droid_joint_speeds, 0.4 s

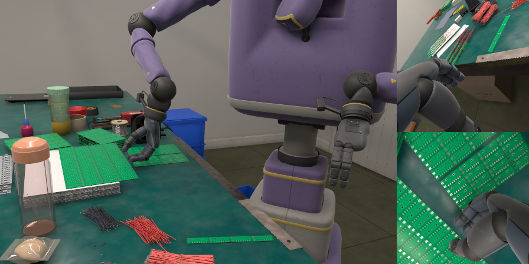R joints 18 64 -66 109 21 -60 -81, 324 -426 800, 67 -50 -54, -44 32 -84, 18, tips 17 23 106, 26 57 107, 7 57 107. L joints 24 35 -72 120 -5 -82 76, 334 121 853, 0 0 -100, -100 0 0, 83, tips 17 11 104, 26 -92 107, 7 -92 107. Torso joints 442. Camera 1093 103 1135, -89 -37 -28, -39 92 3

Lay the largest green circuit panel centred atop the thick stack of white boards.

[0.11, 0.01, 0.03, -0.20, 0.19, 0.13, -0.21, 0.78, 0.000, 0.000, 0.000, 0.000, 0.000, 0.000, 0.000, 0.000, 0.000, 0.00, 0.00, 0.00, 0.00, 0.00, 0.00, 0.00, 0.00, 0.000, 0.000, 0.000, 0.000, 0.000, 0.000, 0.000, 0.000, 0.000, 0.000]
